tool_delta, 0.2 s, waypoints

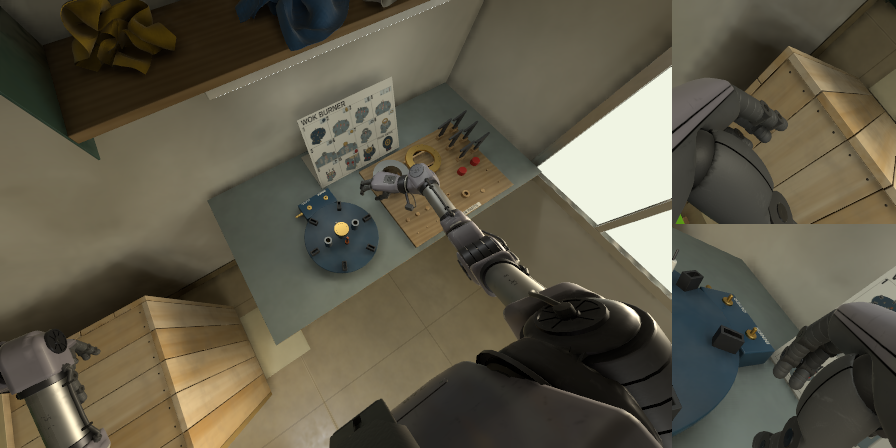R 135 844 450, -31 95 10, -90 -33 30, 46, tips 15 17 124, 23 78 125, 5 78 125, -11 40 66, -27 38 59. L -577 651 -118, 10 81 -57, 56 -52 -65, 96, tips 15 12 123, 26 -105 124, 5 -106 125, -16 -106 122, -40 -102 103. Base. Camera 943, 0 93 36, 100 0 0

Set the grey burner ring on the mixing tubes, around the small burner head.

R500500500500500500504t500497500i500501500m500501501r500500500l500500500 L500500500 B500490500
